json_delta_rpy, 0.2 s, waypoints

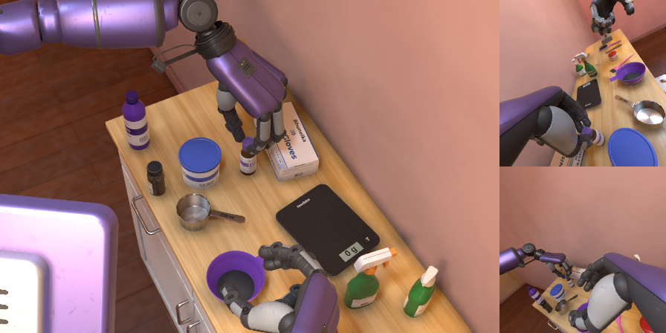R 561 96 259, -8 86 -50, 100 8 -1, 70, tips 26 34 218, 42 129 219, 11 130 219, -17 70 116, -37 69 104. L 817 438 120, 0 -1 -100, -34 94 -1, 18, tips 26 -59 217, 42 -103 219, 11 -103 219, -18 -75 98, -39 -74 89. Camera 183 -345 1388, 37 46 -81, 79 -61 2

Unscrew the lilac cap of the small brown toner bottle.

{"right": {"position": {"x": -0.1, "y": -0.1, "z": 0.0}, "thumb": {"thumb_x": 0.1, "thumb_y": 0.5, "thumb_z": -0.1}, "ring": {"ring_x": -0.1, "ring_y": 0.1, "ring_z": -0.7}, "little": {"little_x": -0.3, "little_y": 0.0, "little_z": 0.2}}, "left": {"position": {"x": 0.0, "y": -0.1, "z": 0.5}, "rotation": {"roll": 0.0, "pitch": 0.1, "yaw": 6.0}, "grip": 0.02, "thumb": {"thumb_x": 0.8, "thumb_y": -13.1, "thumb_z": -3.1}, "index": {"index_x": -1.3, "index_y": 6.1, "index_z": -2.0}, "middle": {"middle_x": -0.1, "middle_y": 7.0, "middle_z": -3.0}, "ring": {"ring_x": -0.4, "ring_y": -0.5, "ring_z": -0.5}, "little": {"little_x": 0.8, "little_y": 0.1, "little_z": 0.0}}}
